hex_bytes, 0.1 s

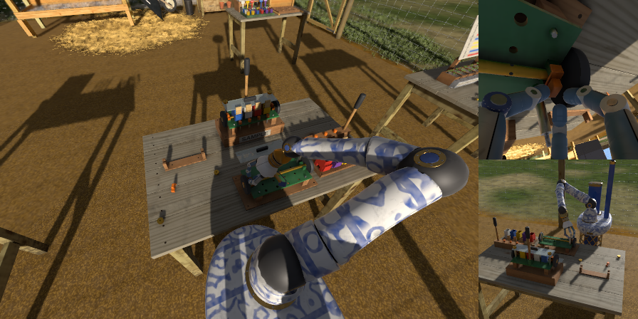R 54 663 452, -50 86 10, -84 -45 -29, 17, tips 0 -20 146, 12 9 144, -12 9 145. Base. Camera 784, 0 77 64, 100 0 0

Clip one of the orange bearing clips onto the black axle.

7F48167D4800800800E8C8008008008028037F4800800800800800800
